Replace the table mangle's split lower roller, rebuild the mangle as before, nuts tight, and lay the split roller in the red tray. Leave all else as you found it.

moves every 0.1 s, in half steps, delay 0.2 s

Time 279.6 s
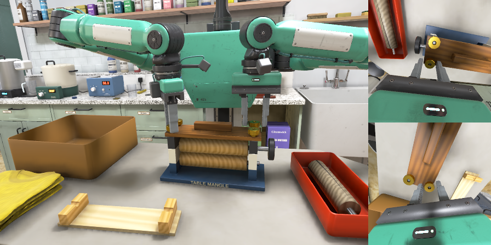C517 R489551403501600500538500407036e412482454 L542550403500600500401500517036e634509411

R501498502497380499500 L501498502500380500500
R501498502497378499500 L501498502500378500500
R499500503497380499500e500518494 L499498504500380500500
R499500503499380498500 L499498503500380500500
R501498502499380498500 L501498502500380500500
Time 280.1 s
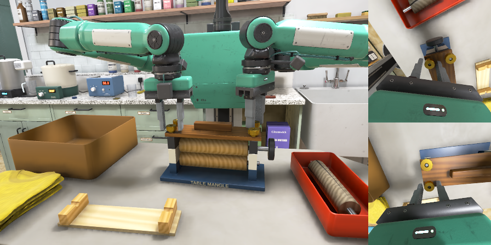C517 R489552403500600500600500493036e411488453 L542550403500600500442500419036e634507412

R501498502499378498500e499516496 L501500502500378500500
R501498502499376498500 L501498502500376500500
R501498502499378498500 L501498502500378500500
R501498502499378498500 L501498502500378500500e501484502
R501498502497378499500 L501498502499378498500
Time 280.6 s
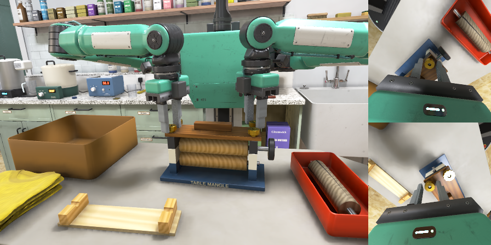C517 R489552403500600500551500586036e410492452 L542550403500600500546500411036e634505412

R501498502497378499500e497512499 L501498502499378498500
R499498504499378498500 L501498504500378500500
R499498503499380498500 L501498502498380501500
R501500502499378498500e502514495 L501498502500378500500
R501500502499380498500 L501498502500378500500
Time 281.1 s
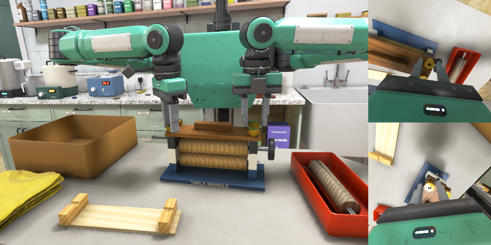C517 R489551403500600500437500578036e409497452 L542550403500600500599500513036e634501412

R501498502499378498500 L501498502500378500500
R501498502499376498500e504512494 L501498502500378500500
R501498502497378499500 L501498502500386500482
R501498502497378499500 L501498502500428500500
R499498503500388500482 L501500504500472500500
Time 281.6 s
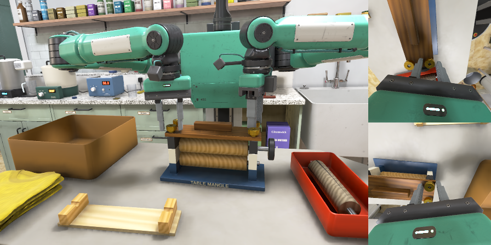C517 R489552403501600500401501489036e409499451 L542550403499600499544501590036e635499413

R501498502500428500500e503504497
hold
hold
R499500503500500500500 L499500503500502500490
hold
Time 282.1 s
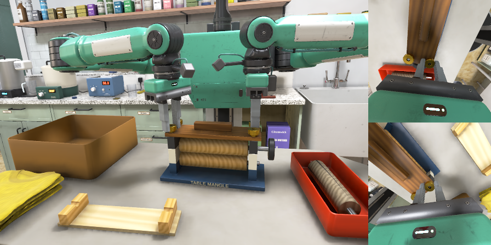C517 R489551403500600500428500431025e410501451 L542550403500600499523501597025e635498413

R499500503500500500490
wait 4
R501500502500546500500
R501500502501590502500 L501500502500508500500
R501500502501610502500 L501500502500546500500e496498499
R501500502501610502500 L499500503500586500500
R501500502501612502500e501484502 L499500503500606500500
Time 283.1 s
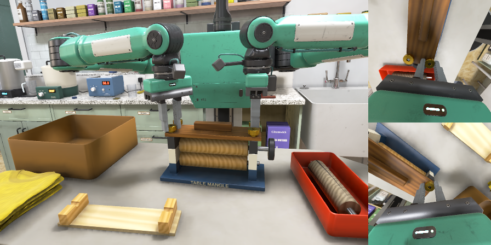C517 R489551403500600500410500457025e409501451 L542550403500600499525501597024e635498413

R501500502501612502500 L499500503500612500500
R501500502501610502500 L499500503500614500500
R501500502501610502500 L499500504500614500500
R501500502503612501500 L501500504500614500500
R501500502503612501500e506488498 L501500504500612500500
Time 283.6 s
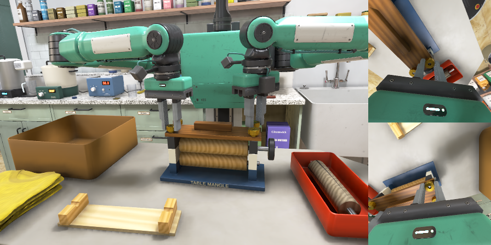C517 R489551403501600500421501561025e409497452 L542550403500600500595501530024e634501412

R501500502503610503500 L501500504500612500500
R501500502503612503500 L501500504500614500500e499510498
R501500502503612503500 L501500504500614500500
R501500502503610501500 L503500503500612500500
R501500502503610501500 L503500503500612500500
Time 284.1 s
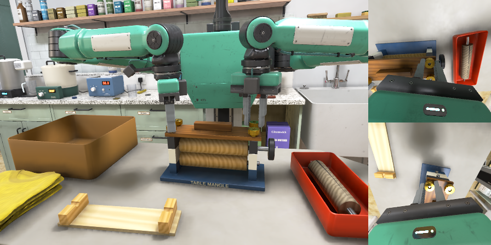C517 R489552403501600500500500600025e410494452 L542550403500600500582500443024e634503412

R501500502503612501500e506484500 L503500503500612500500e501508497
R501500502503612501500 L503500503500614500500
R501500502503610501500 L503500503500612500500
R501500502503612501500 L503500501500614500500
R501500502503610501500 L503500501500612500500
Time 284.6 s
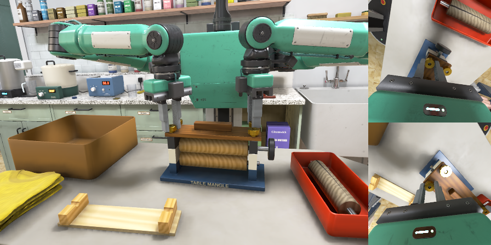C517 R489552403501600499585500553025e410491453 L541550403500600500494500400024e634506412

R503500501503610501500e508482499 L503500501500612500500e502506499
R503500501503610503500 L503500501500612500500
R503500501501612504500 L503500501500612500500
R503500501501610504500 L502500499501612502500
R503500501501610502500 L502500499501612502500
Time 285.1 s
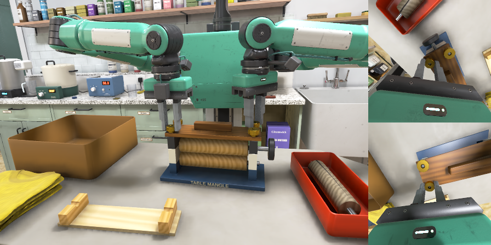C517 R489552403501600500590499456025e411486453 L542550403500600500412500453024e633508411

R503500501501608502500 L502500499500612500500
R503500501503592501500e510482499 L502500499498612501500e500504500
R503500501503572501500 L500500500501610502500
R503500503503562501500 L500500500500590500500
R503500503503556501500 L500500500500570500500
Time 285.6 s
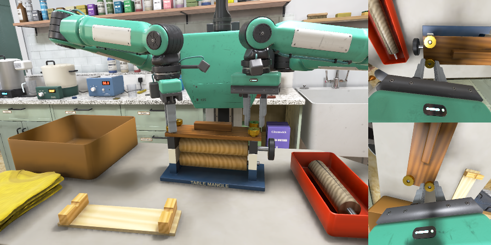C517 R489552403501600499516499401025e412482454 L542550403500600500414500551024e633510411

R503500503503536501500 L500500500501562502500
L500500500501556502500
L500500500500534500500
L500500500500514500500
hold
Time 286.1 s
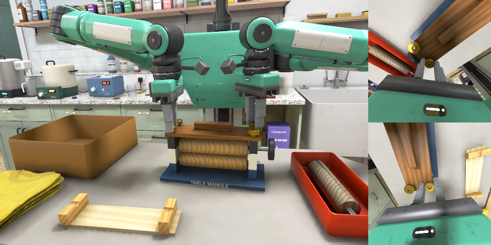C517 R489552403500600499477499403025e413480455 L542550403500600500468500595024e633511411

hold
R501498502500500500500 L501498502500500500500
hold
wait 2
R501498502500500500511 L501498502500500500511
hold
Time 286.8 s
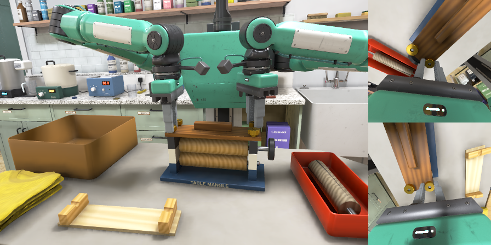C517 R489552403500600499477499403025e413480455 L542550403500600500471500596024e633511411

hold
hold
R501498502500496500500 L501500502500496500500
R501500502502462499500 L501500502500462500500
R501500504502422499500 L499500503500422500500
R501500502499398498500 L499498503498398501500
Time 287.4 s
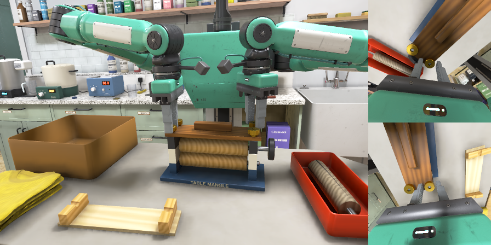C517 R489552403500600500481500402036e413480454 L542550403500600500468500595035e633511411

R501498502497392499500e496520495 L499498503498392501500
R499498503497392499500 L501498502500390500500
R501498502499392498500 L501498504501392502500
R501500502499392498500e498518494 L501498502500392500500e503492501
R501498502499394498500 L501498502500394500500
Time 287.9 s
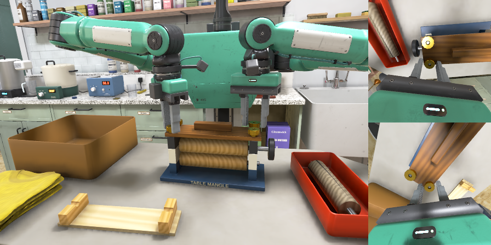C517 R489552403500600500559500419036e412485454 L542550403500600500409500540035e633511411

R501498502499428498500 L501498502500428500500
R501500502500468500500 L501500502500468500500
R501498502 L501498502
R501498502498500501482 L501498502500500500482
hold
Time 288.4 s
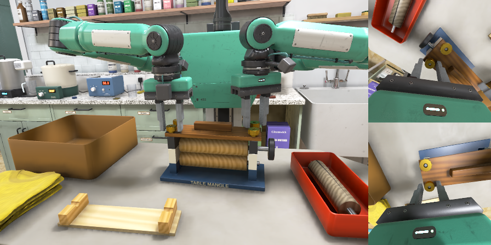C517 R489552403500600500598500478036e411488453 L542550403500600500405500470035e633509411

hold
hold
hold
R501498504500500500490
L501498504500500500490
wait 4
R501498504500534500500 L501498504500534500500
R501498504500568500500 L501498504500568500500
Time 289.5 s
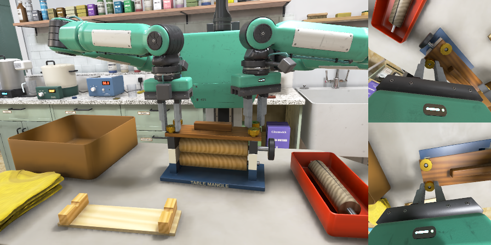C517 R489552403500600500598500478024e411488453 L542550403500600500405500470024e633509411

R501498504501580502500 L501498504500580500500
R501498504501580502500e508486499 L501498504500582500500
R501498504503582501500 L501498504500584500500e497502499
R503498503503578501500 L501498504500580500500
R501498502498474501500 L501498502500474500500
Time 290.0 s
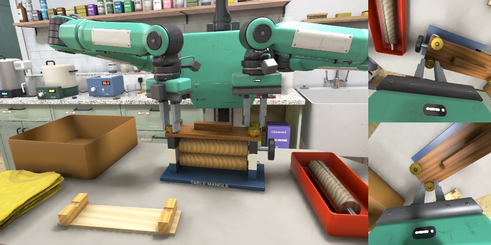C517 R489552403501600500568499426024e411485454 L542550403500600500404500529024e633510411

R501498502
hold
hold
hold
R501498502500522500500
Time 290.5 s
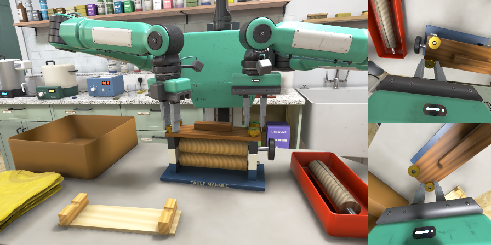C517 R489552403500600499570499429024e411485454 L542550403500600500403500526024e633510411

R501498502500544500500
R501498502500536500500
R501498502500516500500
hold
hold
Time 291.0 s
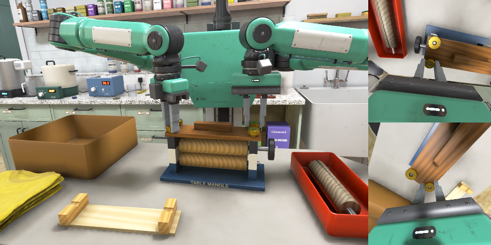C517 R489552403500600499555499417025e411485454 L542550403500600500403500525024e633510411

L501498502500512500500
L501498502500526500500
L501498502498522501500
L501498502498512501500
L501498502500506500500
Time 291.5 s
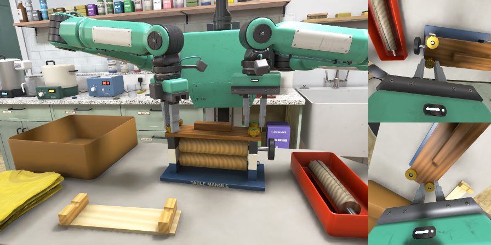C517 R489552403500600499555499416025e411485454 L542550403500600500406500535024e633510411

hold
R501498502500502500517 L501498502500502500517
hold
hold
L501498502500502500500
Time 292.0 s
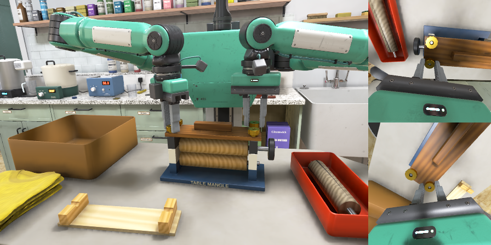C517 R489552403501600499555499416039e411485454 L542550403500600500407500536037e633510411

R501498502
R501496502 L501496504
R501492502 L501492504
R501482502 L501482502
R499468503500500500521 L501468502500500500521
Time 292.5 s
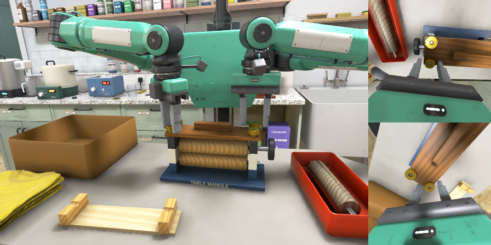C517 R489552403501600500554499416042e411484454 L542550403500600500407500537041e633510411

R499446504 L501446502e494466500
R501428504500500500537 L501428502500500500526e495438504
R501420502 L501420502e496426508
R501422502500500500508 L501422504500500500508e498424511
R501440504 L501438502e497444510
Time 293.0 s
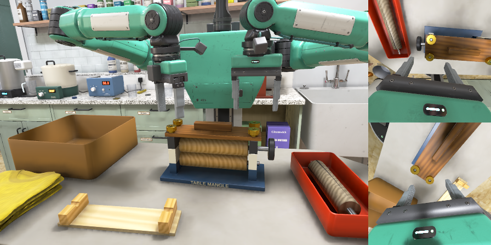C517 R489539403500600499554499416083e412480455 L542537403500600500407500537082e633503412

R501458502 L501458502
R499478503 L500480500
hold
R501498502 L501498502
hold
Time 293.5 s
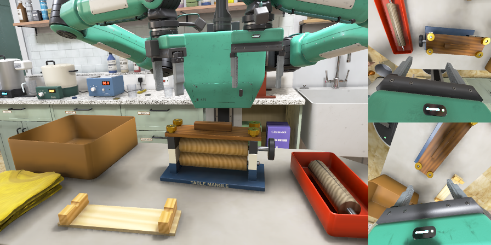C517 R489527403500600500554499416090e413475457 L542526403500600500407500537090e632490414

hold
hold
hold
hold
hold
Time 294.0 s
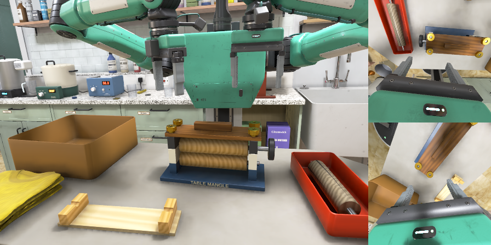C517 R489527403500600500554499416090e413475457 L542526403500600500407500537090e632490414

hold
hold
hold
hold
hold
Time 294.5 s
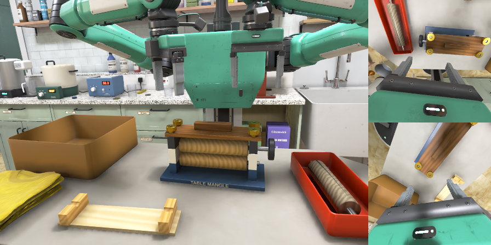C517 R489527403500600500554499416090e413475457 L542526403500600500407500537090e632490414

done
